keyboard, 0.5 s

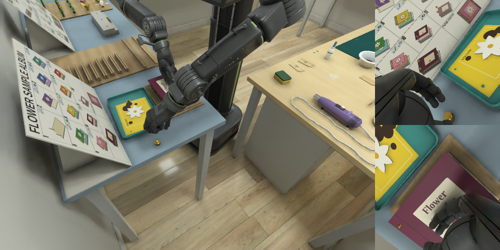R -55 482 629, 49 21 -85, -11 98 18, 18, tips 13 24 104, 20 55 105, 5 55 105, -8 34 56, -18 33 50. L -85 506 409, 0 100 1, 97 -1 22, 26, tips 13 -20 104, 20 -58 106, 5 -59 105, -8 -34 55, -18 -33 50. Base. Camera 1368, 1 77 64, 100 -1 0

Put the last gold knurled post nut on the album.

R> z5 L> a4 f18 s7 q4 x1
